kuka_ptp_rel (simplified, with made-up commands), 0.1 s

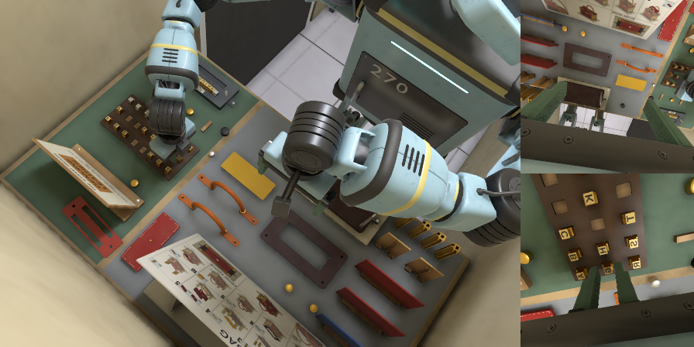R joints 72 60 -80 94 75 -75 125, 445 -382 46, 0 1 -100, -100 2 0, 22. L joints 117 -2 -81 65 -78 104 -110, 459 -60 398, 0 0 -100, 0 -100 0, 110. Torso joints 505. Base. Camera 729 6 1115, -33 -16 -93, -62 78 9

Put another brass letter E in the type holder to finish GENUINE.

; hold
